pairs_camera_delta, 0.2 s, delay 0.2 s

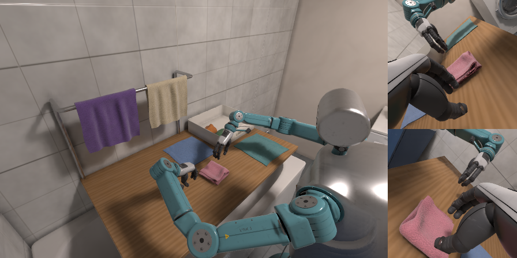R 148 140 1035, -11 91 40, -68 22 -70, 50, tips 15 14 125, 21 79 125, 4 80 125. L -15 240 892, 15 74 65, -61 59 -53, 30, tips 15 -24 125, 21 -69 126, 4 -69 126. Base. Camera 762, -1 -86 -51

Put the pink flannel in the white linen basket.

R: position x=+12 y=+0 z=+12 rotation rx=-1.5 ry=-1.0 rz=+0.8 grip=+1 thumb thumb_x=+0 thumb_y=+0 thumb_z=+0 index index_x=+0 index_y=+0 index_z=+0 | L: position x=+0 y=+0 z=+0 thumb thumb_x=+0 thumb_y=+0 thumb_z=+0 index index_x=+0 index_y=+0 index_z=+0 middle middle_x=+0 middle_y=-1 middle_z=+0 | base forward=+0 left=+0 turn_left=+0.0
